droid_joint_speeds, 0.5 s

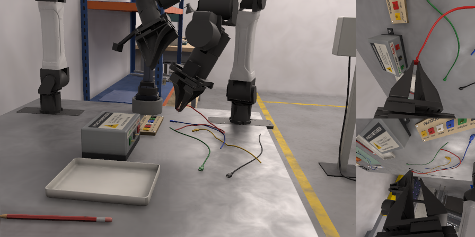R joints 85 0 98 53 123 3, 182 28 1042, 58 35 -73, -81 38 -45, 20. L joints 22 6 106 56 65 6, 311 118 963, 2 -46 -89, 33 84 -43, 9. Camera 1118 141 1168, -96 -3 -28, -5 100 4

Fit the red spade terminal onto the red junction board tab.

[0.00, 0.00, 0.00, 0.00, 0.00, 0.00, 0.74, -0.26, -0.14, 0.08, 0.20, -0.42, 0.27, 1.00]
